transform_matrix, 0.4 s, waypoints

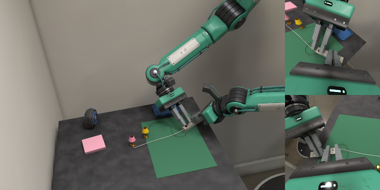R 545 -139 838, -35 65 -67, 88 47 -1, 16. L 502 -162 829, 54 -57 -62, -73 -68 -1, 5. Camera 791 762 1551, -9 -84 -53, -98 17 -10
right matrix: -0.310 0.882 -0.354 0.545 0.592 0.470 0.654 -0.139 0.744 -0.007 -0.668 0.838; gripper: 0.016
left matrix: 0.419 -0.729 0.541 0.502 -0.453 -0.684 -0.571 -0.162 0.787 -0.005 -0.617 0.829; gripper: 0.005

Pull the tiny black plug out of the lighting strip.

right matrix: -0.314 0.883 -0.349 0.545 0.599 0.470 0.648 -0.139 0.737 -0.005 -0.676 0.827
left matrix: 0.424 -0.730 0.537 0.502 -0.458 -0.684 -0.568 -0.161 0.781 -0.006 -0.624 0.825; gripper: 0.008
